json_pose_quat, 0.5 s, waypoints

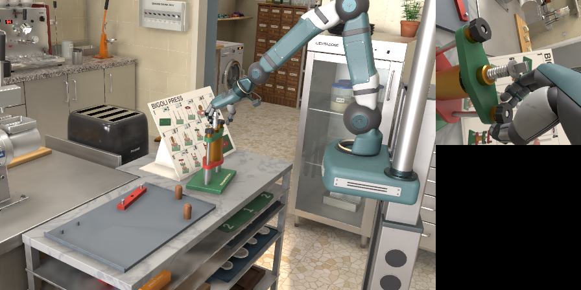R 539 -69 212, 15 -38 -91, 93 36 0, 37, tips 15 21 124, 24 73 125, 7 73 125. Base. Camera 110 1444 670, 26 -91 -33, -95 -29 6
{"arm": {"position": [0.539, -0.069, 0.212], "rotation": [0.172, 0.555, 0.806, -0.117], "gripper": 0.037, "thumb": [0.015, 0.021, 0.124], "index": [0.024, 0.073, 0.125], "middle": [0.007, 0.073, 0.125]}, "base": [0.000, 0.000, 0.000]}

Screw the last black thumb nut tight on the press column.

{"arm": {"position": [0.539, -0.069, 0.213], "rotation": [0.171, 0.555, 0.806, -0.116], "gripper": 0.025, "thumb": [0.016, 0.027, 0.124], "index": [0.024, 0.065, 0.125], "middle": [0.007, 0.066, 0.125]}}
